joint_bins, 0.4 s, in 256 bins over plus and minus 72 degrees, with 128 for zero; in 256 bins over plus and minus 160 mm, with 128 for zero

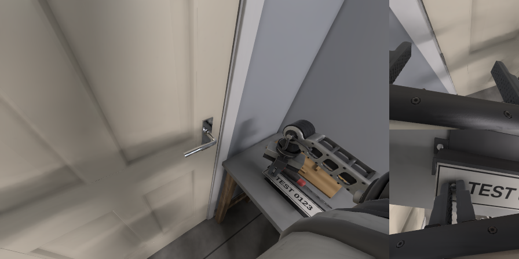R joints -27 47 25 116 -128 99 66, 262 -444 874, -1 0 -100, -89 -45 1, 8. L joints 97 134 -44 121 -51 79 -29, 221 446 1326, 83 -15 -54, -34 -90 -28, 110. Torso joints 484. Base. Head -26 41. Camera 115 -36 1365, 68 -33 -66, -44 -90 0

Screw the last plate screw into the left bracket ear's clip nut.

129 127 127 128 127 129 212 0 128 128 128 128 128 128 128 255 129 128 128 128 128 128
